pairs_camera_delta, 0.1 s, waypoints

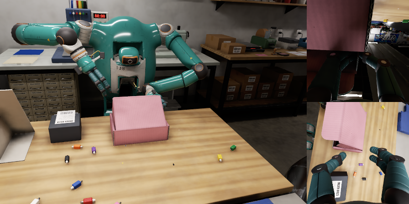R -196 -47 876, 50 81 32, 41 10 -91, 57, tips 0 -37 145, 12 37 147, -12 36 146. L 29 29 1034, 25 42 -87, 97 -6 25, 0, tips 0 8 144, 12 -6 146, -12 -7 146. Base. Camera 564, 5 -90 -43

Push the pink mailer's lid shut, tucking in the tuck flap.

R: position x=+78 y=-19 z=+60 rotation rx=+15.3 ry=+8.6 rz=-4.3 grip=+7 thumb thumb_x=+0 thumb_y=-4 thumb_z=+0 index index_x=+0 index_y=+3 index_z=+0 middle middle_x=+0 middle_y=+4 middle_z=+0 | L: position x=+0 y=+0 z=-1 rotation rx=-0.4 ry=+0.0 rz=+0.3 thumb thumb_x=+0 thumb_y=-21 thumb_z=-13 index index_x=+0 index_y=+17 index_z=-8 middle middle_x=+0 middle_y=+17 middle_z=-9 | base forward=+0 left=+0 turn_left=+0.0
